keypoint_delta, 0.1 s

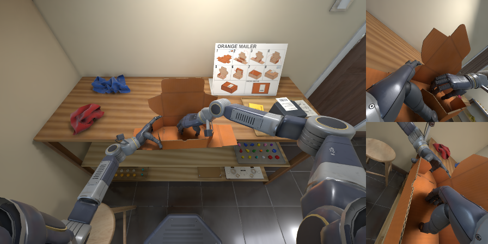R 30 594 417, 0 100 5, -97 -1 24, 61, tips 10 8 124, 21 83 125, 4 85 125, -13 85 121, -28 87 109. L -88 562 410, 100 8 3, 3 8 -100, 96, tips 16 36 105, 21 -130 107, 4 -130 108, -13 -131 104, -31 -125 83. Base. Head 0 50. Camera 1412, 0 77 64, 100 0 0

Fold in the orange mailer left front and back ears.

R501512498495500499504500496t505502501i500502500m500500500r500500500l500500500 L504516500501499502499501502t499497502i500500500m500500499l500500500 B500500500
